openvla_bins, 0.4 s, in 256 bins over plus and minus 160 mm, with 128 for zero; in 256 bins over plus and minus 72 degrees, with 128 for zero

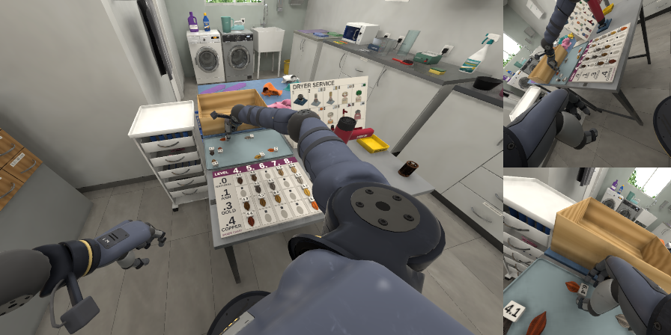R -129 -169 891, -21 67 71, -24 -74 63, 19, tips 15 23 124, 15 70 125, 6 44 74, -10 41 66, -22 39 59. L -243 207 413, 2 66 75, -48 66 -57, 18, tips 15 -23 124, 15 -70 125, 6 -44 75, -10 -40 66, -22 -39 59. Base. Head -43 46. Camera 551, 0 -69 -72

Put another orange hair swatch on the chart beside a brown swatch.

128 130 130 128 128 128 33 128 132 128 128 125 128 128 128 128 128 128 128 128 128 128 128 128 128 128 128 128 48 128 128 128 128 128 128 128 128 128 128 128 128 128 128 128 128 128 128 128 128
